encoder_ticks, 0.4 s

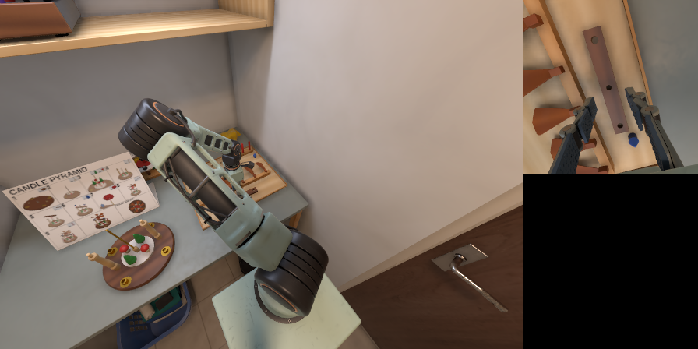R joints -25 59 -46 106 62 44 37, 500 -81 75, 0 0 -100, -100 6 0, 50. Torso joints 434. Base. Camera -13 93 788, 56 -35 -75, -53 -85 0
1765,2716,1529,3255,2749,2552,2472,50,434,0,0,2048

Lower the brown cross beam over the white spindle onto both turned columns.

1780,2721,1534,3251,2755,2547,2460,50,434,0,0,2048
